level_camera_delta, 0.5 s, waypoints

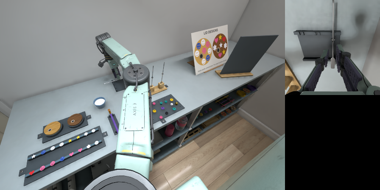R -172 479 665, 14 99 7, -43 0 90, 19. Base. Head -28 45. Camera 524, 0 71 71, 100 0 0

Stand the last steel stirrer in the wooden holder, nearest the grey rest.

R499522501500500500494 B500500500
